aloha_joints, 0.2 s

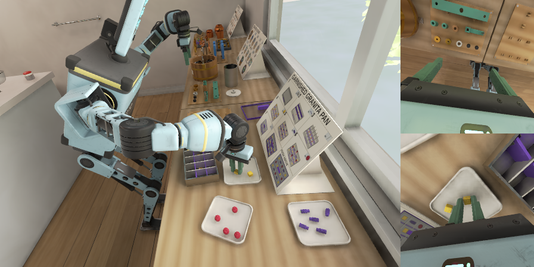R joints 131 46 -114 78 -80 75 -32, 601 -352 26, 0 1 -100, -87 49 0, 19. L joints 155 65 -94 121 -64 105 -121, 391 301 257, 1 0 -100, 0 -100 0, 110. Torso joints 338. Base. Camera 565 -932 659, -11 79 -60, 99 4 -13
[2.711, 1.129, -1.634, 2.114, -1.115, 1.831, -2.104, 1.00, 2.286, 0.801, -1.984, 1.355, -1.388, 1.303, -0.553, 0.17, 0.338, 0.000, 0.000, 0.000]

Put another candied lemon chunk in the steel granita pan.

[2.711, 1.129, -1.634, 2.114, -1.115, 1.831, -2.104, 1.00, 2.286, 0.801, -1.984, 1.355, -1.388, 1.303, -0.553, 0.14, 0.338, 0.000, 0.000, 0.000]
